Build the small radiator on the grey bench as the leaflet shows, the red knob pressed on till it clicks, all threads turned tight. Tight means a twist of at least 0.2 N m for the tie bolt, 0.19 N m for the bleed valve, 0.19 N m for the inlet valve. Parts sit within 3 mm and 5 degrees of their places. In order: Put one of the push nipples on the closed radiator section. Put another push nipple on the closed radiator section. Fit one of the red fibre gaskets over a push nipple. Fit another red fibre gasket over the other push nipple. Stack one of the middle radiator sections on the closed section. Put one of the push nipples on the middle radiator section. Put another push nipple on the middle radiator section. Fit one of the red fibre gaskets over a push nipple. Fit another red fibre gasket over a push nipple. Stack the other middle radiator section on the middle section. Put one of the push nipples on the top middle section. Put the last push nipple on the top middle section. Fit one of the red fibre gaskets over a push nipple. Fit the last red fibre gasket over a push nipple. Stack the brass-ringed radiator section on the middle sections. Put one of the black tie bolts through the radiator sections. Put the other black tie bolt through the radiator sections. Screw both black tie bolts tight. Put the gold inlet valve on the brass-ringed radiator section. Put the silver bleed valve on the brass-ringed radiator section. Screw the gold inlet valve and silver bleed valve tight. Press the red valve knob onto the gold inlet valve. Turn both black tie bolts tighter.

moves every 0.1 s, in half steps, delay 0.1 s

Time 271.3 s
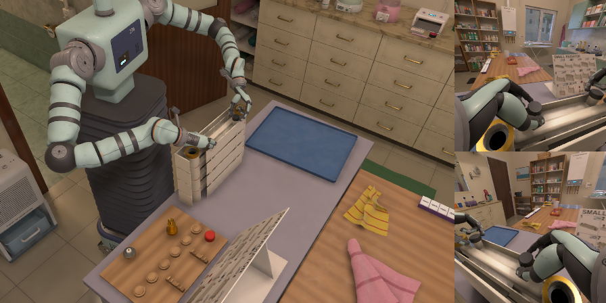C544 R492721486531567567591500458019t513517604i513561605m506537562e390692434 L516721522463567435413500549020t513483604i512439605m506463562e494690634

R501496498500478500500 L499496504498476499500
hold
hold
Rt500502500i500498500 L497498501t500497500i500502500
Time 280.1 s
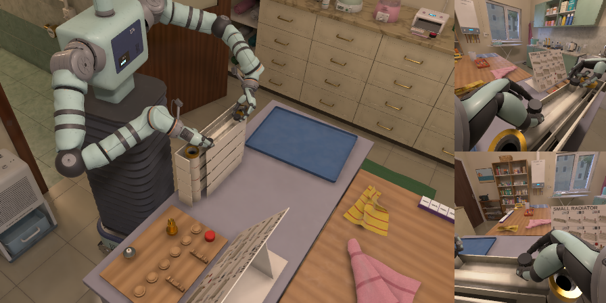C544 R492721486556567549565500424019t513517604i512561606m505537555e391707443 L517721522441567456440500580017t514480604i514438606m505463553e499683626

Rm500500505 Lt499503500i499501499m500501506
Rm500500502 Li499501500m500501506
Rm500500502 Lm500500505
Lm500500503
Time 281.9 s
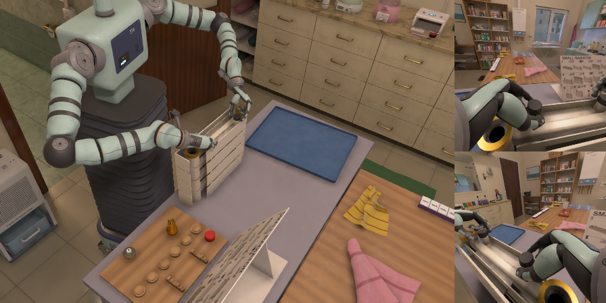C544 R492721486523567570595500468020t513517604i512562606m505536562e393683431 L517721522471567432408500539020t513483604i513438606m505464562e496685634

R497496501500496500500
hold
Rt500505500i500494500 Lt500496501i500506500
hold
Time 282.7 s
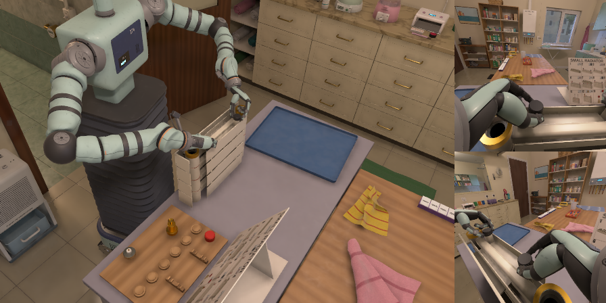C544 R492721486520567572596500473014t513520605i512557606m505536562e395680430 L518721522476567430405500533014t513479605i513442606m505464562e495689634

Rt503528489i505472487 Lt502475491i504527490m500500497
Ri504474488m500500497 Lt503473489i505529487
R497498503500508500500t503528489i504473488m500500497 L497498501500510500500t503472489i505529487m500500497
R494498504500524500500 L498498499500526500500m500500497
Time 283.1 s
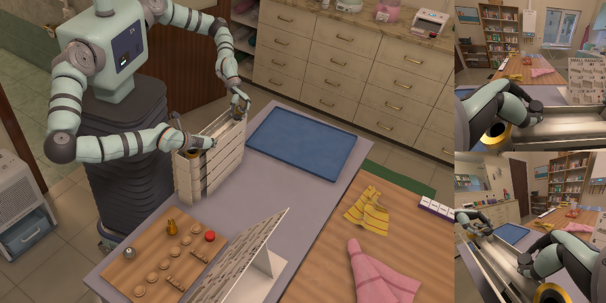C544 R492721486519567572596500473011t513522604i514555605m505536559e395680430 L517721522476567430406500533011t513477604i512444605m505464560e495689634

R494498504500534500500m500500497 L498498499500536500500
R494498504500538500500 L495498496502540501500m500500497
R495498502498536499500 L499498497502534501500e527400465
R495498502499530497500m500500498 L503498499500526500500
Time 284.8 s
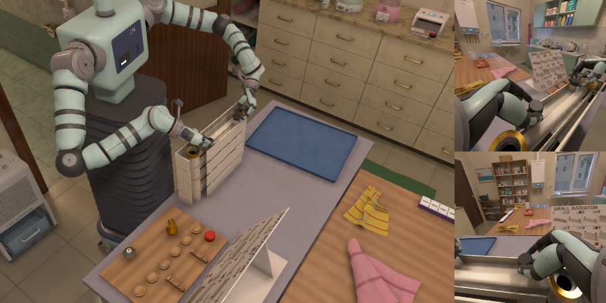C544 R492721486556567549565500424011t512522604i515555606m506538553e391706442 L518721522441567456440500580011t513477604i513444605m505463553e500681626

Ri498501499m500500501
Rt500498500i499501499 Lt501502500i501499500
R497498501t500498500i500501500 Lt501502500i501499500
Rt501496500i500503500 Lt500504500i500497500
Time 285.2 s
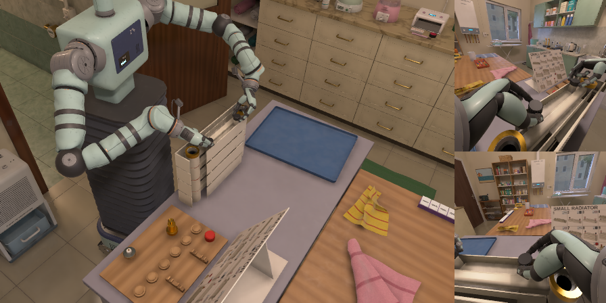C544 R492721486556567549565500424015t512520604i513558605m506538554e391706442 L518721522441567456440500580015t513479604i513441606m505463553e500681626

Ri500505500m500499504 Lt500505500i500496500m500501504
Ri500503500m500500505 Lt500503500i500497499m500501506
Rt500499500m500500505 Li500499499m500501506
Rm500500505 Lm500500505
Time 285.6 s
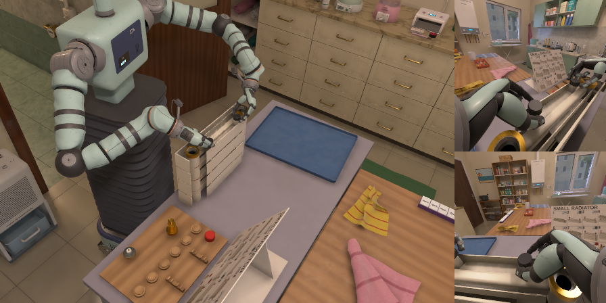C544 R492721486556567549565500424020t513517604i513562605m506537557e391706442 L518721521441567456440500580020t513483604i513438605m505464557e500681626

Lm500499504
Rt500501500m500500503
hold
hold
hold
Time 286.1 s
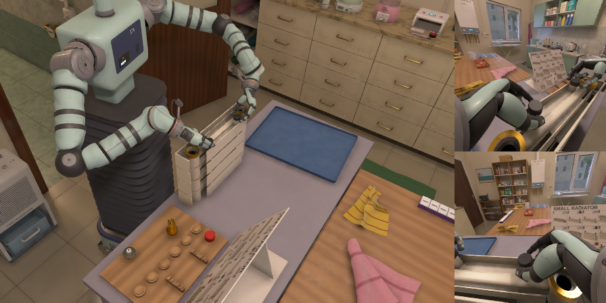C544 R492721486556567549565500424019t513517604i513562605m506537562e391706442 L518721522441567456440500580021t513483604i513438605m505463562e500681626

hold
Rt500502500i500497500
Rt500505500i500495500
Ri500494500
Rt500504500i500494500
Rt499500500i500498500
Rt500504499i501495498m500500499
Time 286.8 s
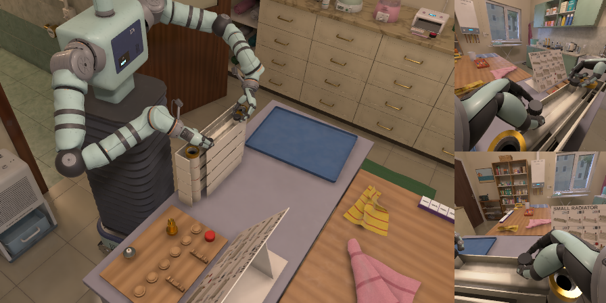C544 R492721486556567549565500424014t513521604i513557606m506537562e391706442 L518721522441567456440500580021t513483604i513438605m505463562e500681626

Rt500508498i501492497m500500497
Ri501492498
R497496501t501509498m500500497
R497494501m500500497
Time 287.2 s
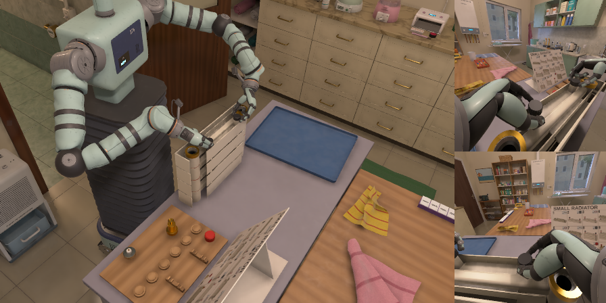C544 R492721486556567549565500424013t513521604i513556605m506537560e391706442 L518721522441567456440500580021t513483604i513438605m505463562e500681626

R497492501i501492498
R499490502t501507499m500500497
R500490500
R500492500
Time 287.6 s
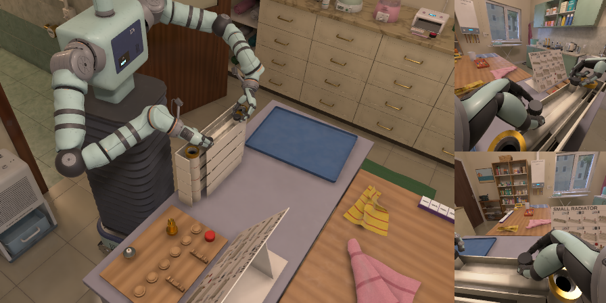C544 R492720486556567549565500424013t513521604i513556605m506537557e391706442 L518721521441567456440500580021t513483604i513438605m505463562e500681626

Rt501508498m500500498
R499496502
hold
Rm500501498
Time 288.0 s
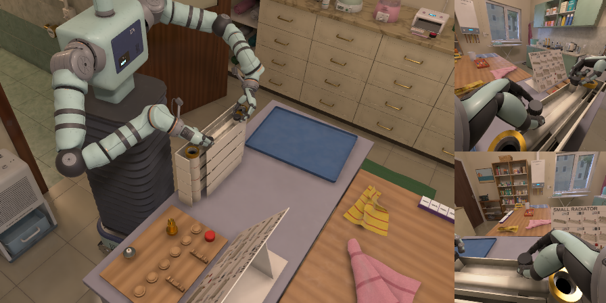C544 R492719486556567549565500424013t513521604i513556605m506537554e392706442 L518721521441567456440500580021t513483604i513438605m505463562e500681626

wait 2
R497498501
R497500501
hold
R499500502
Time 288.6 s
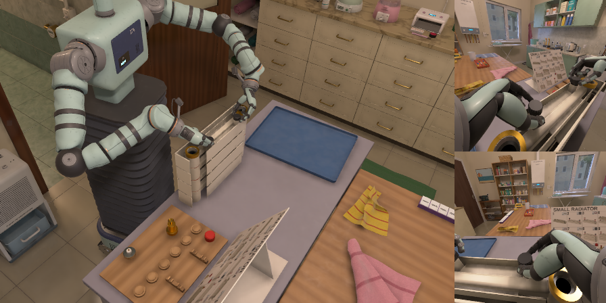C544 R492720486556567549565500424013t513521604i513556605m506538553e391706442 L518721522441567456440500580021t513483604i513438605m505463562e500681626

hold
R497498501
R497498501
hold
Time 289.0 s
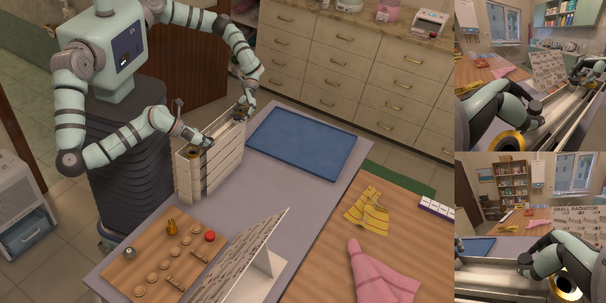C544 R492720486556567549565500424013t513521604i513556605m506538553e391706442 L518721521441567456440500580021t513483604i513438605m505463562e500681626

R497498501
hold
hold
Rt500506499i501494499
R499498502t500502500i500498500
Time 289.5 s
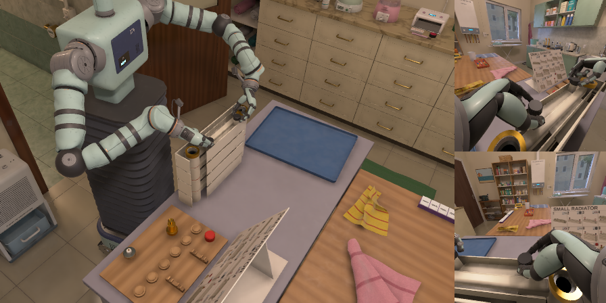C544 R492720486556567549565500424013t513521604i513556605m506538553e391706442 L518721522441567456440500580021t513483604i513438605m505463562e500681626

Rt500499500i500501500
Rt500499500i500501500
Rt500498500i500502500
Rt500498500i500502500
Rt500497500i500503500
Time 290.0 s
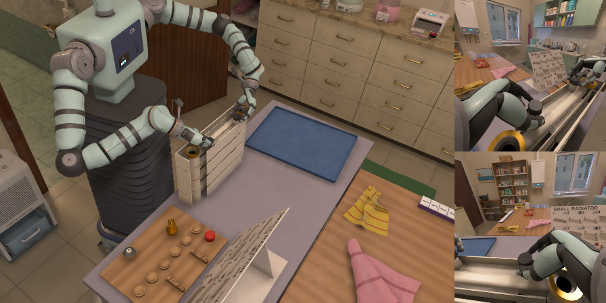C544 R492720486556567549565500424016t513519604i512558605m506538553e391706442 L518721522441567456440500580021t513483604i513438605m505463562e500681626

Rt500498500m500499502
Ri500502500m500500505
Rm500500505
Rm500500505
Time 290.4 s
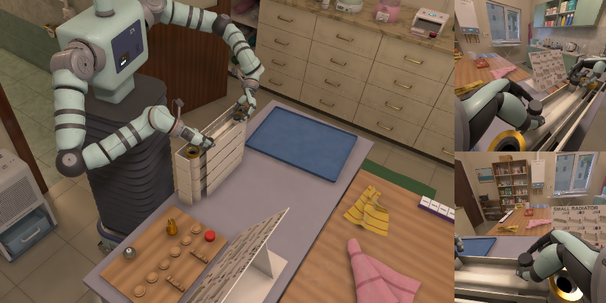C544 R492721486556567549565500424019t513517604i512561605m506537554e391706442 L518721522441567456440500580021t513483604i513438605m505463562e500681626

Rm499500504
Rm499499504
hold
Rm500499502
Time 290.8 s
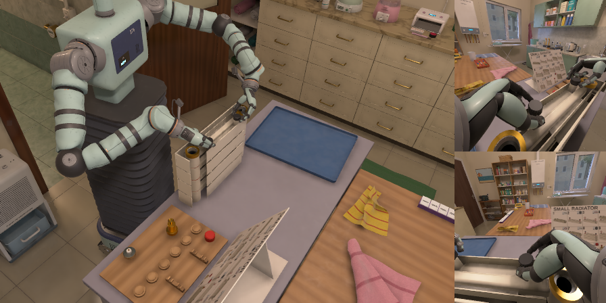C544 R492721486556567549565500424020t513517604i512561605m505537560e391706442 L518721522441567456440500580021t513483604i513438605m505463562e500681626

hold
R497496501497500501500t500498500i500502500 L497496501501498498500t500501500i500499500
R497494503490494509500e517476489 L497494501508494490500
R497494503483488517500 L496492501516488480500
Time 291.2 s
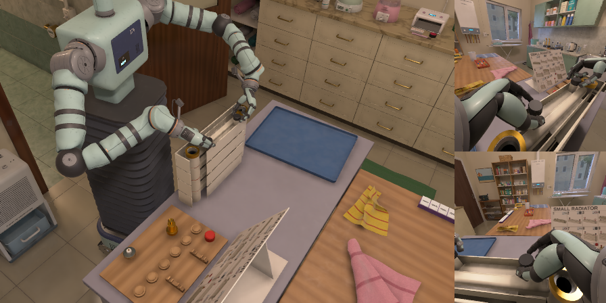C544 R492720486556568548565500424019t513517604i512562605m505536562e392706442 L518721521441568455440500580021t513483604i513438605m505463562e500681626

R499494502479486522500 L494492500521486478500
R501494503477486522500 L492494499521486478500
R501492503477486522500 L494492500521486478500e510410472
R501494504477486522500 L494494500523486478500e505426470
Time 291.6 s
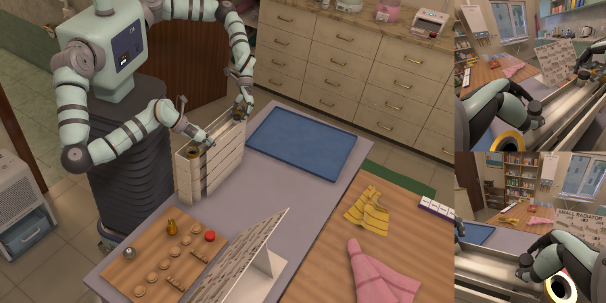C544 R492720486540582542572500431022t512515604i513563605m505536562e399698439 L517721521457582461432500573022t513484604i513437605m505463562e503664624

R501494504475484521500 L494494500523486478500
R501492504476484519500 L494492498523486478500
R502496505476486519500 L496496499525484479500
R502494505475486516500 L494496498524484481500
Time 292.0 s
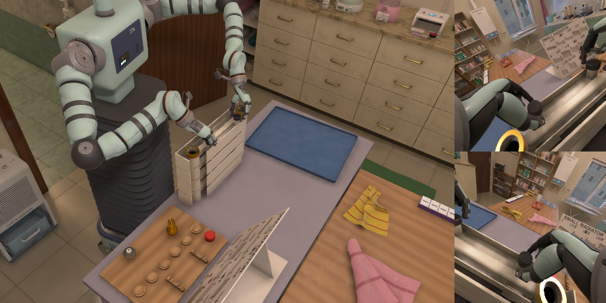C544 R492720486522593529580500440022t512515604i513563605m505536562e408692438 L517720521476593472425500566022t513484604i513437605m505463562e503653618

R502494507473486516500 L494496498524486481500
R500496506473486516500 L494496498526486482500
R501496504473486516500 L494496498528486482500e493468444
R501496504476486515500 L494496498525486484500
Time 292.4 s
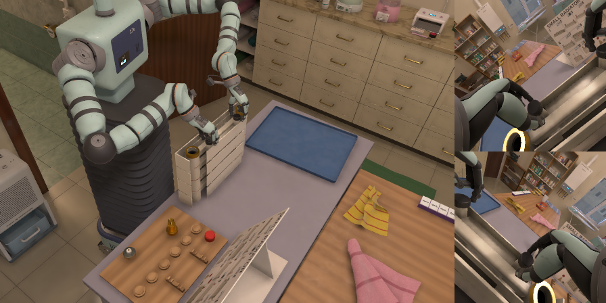C544 R492720486507599511586500449022t512515604i513563605m505536562e417687440 L517720521492599488418500557022t513484604i513437605m505463562e503649609

R499496504487492508500 L496496499514492490500
R499496504495498502500 L497496501505498498500
R499496504
hold
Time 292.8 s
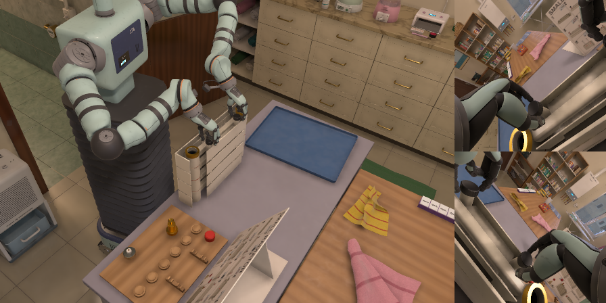C544 R492720486500600500589500455022t512515604i513563605m505536562e422685442 L517720521500600500414500551022t513484604i513437605m505463562e501645601

hold
hold
R499498504500486500500 L498498499500486500500
R498498506500468500500 L496498499500474500500
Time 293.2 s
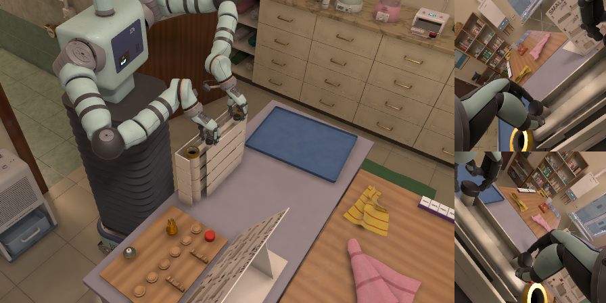C544 R492720486500600499589500455022t512515604i513563605m505536562e422685442 L517720521500600500414500551022t513484604i513437605m505463562e501645601

R497496503502442501500 L496496499500476500500
R496498501502420501500 L497496501500482500500
R497496501501408498500 L497496501501486498500
R499496502501404498500 L497496501499486497500
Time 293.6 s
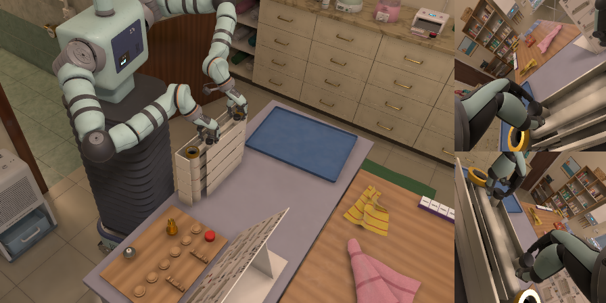C544 R492720487499600500600501495022t513515604i513563605m505536562e415685438 L517720521500600500407500536022t513484604i513437605m505463562e500644597

R500496500502406501500 L499498504500486500500
R501496503502406501500e509500503 L501498504500486500500
R501496503502406501500 L501498503500486500500
R499496502500406500500 L499498504500486500500
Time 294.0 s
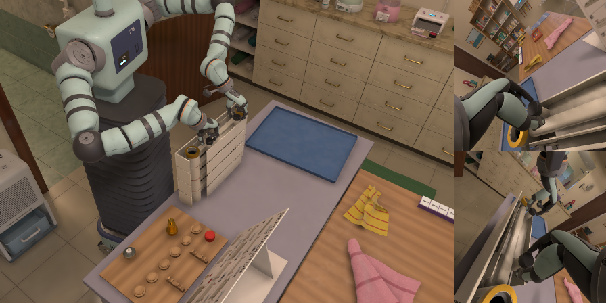C544 R492720487499600499577501563022t513515604i513563605m505536562e412683436 L517720521501600500403500525022t513484604i513437605m505463562e500643594

R499496504500406500500 L497496503500484500500
R498498506500406500500 L499496504500484500500
R497496503500406500500 L499496504500486500500
R497496503500406500500 L497496503500486500500
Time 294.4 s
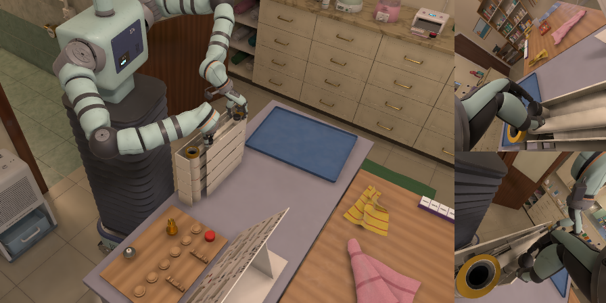C544 R492720487500600500516500599022t512515604i513563605m505536562e423683441 L517720521500600500401500514022t513484604i513437605m505463562e499642591

R499496504500406500500 L497498503500486500500
R499496504500412500500t500503500i500497500 L499498502498486499500t500497500i500502500
R499496504498442499500t500505500i500494500 L499496502498488499500t500495500i500507500
R499496504497476501500t500505500 L497496503500492500500i500510500
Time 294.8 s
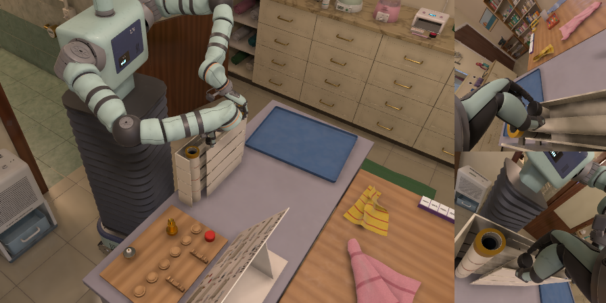C544 R492720487500600501448499585021t513516604i513563605m505536562e437678451 L517720520500600500400500503021t513484604i513437605m505463562e497642588

R497496503497496501500t500505500i500494500 L497496503500498500500t500496500i500504500
R495498502498512499500t500504500i500494500 L497496501500512500500t500496500
R496498501498552499500t500504500 L497498501500552500500t500499500i500502500
R497498501500590500500t500503499i500496499 L497498503500590500500t500495499i501507499m500500499e525522577
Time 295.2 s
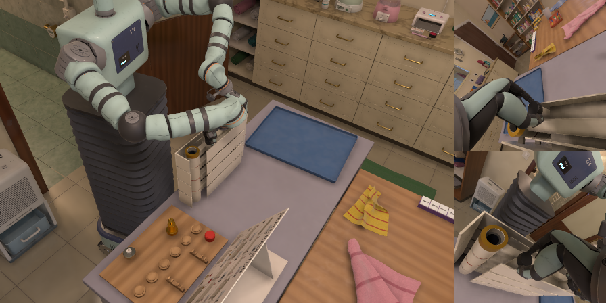C544 R492720487500600500442500581014t513521605i513557606m505536562e439677452 L517720521500600500400500503015t513480605i513442605m505463562e498642588

R499498504500606500500t500507498i501492497m500500498e428534453 L499498504500604500500t500492498i501511498m500500497
R499498502500608500500t501511497i502489496m500500497 L499498504500606500500t500490498i501512497
R497496501501598498500i502490497 L498498506500600500500t500489498i502512497m500500497
R497496501501590498500t501512497i502490497m500500497 L499498504499590502500m500500497
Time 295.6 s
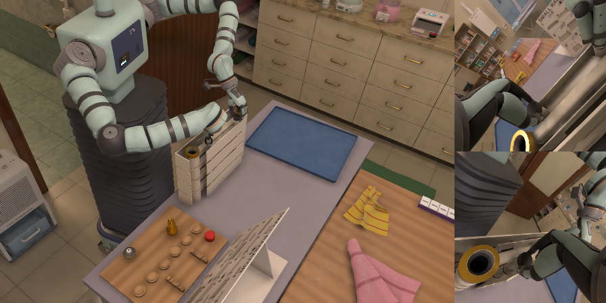C544 R492720487499600499513501599012t512521604i513555605m505536560e424683442 L517720521500600501428499569013t514478604i513444605m505463560e502646605

R497496501501584498500m500500497 L499496504497584501500i502512497
R499496504501580498500 L499496502498582499500i501513496m500500497e506556519
R499496504501580498500e476496489 L501496503498580499500e505594515
R499498504500588500500t501511498m500500497 L501498504498588499500
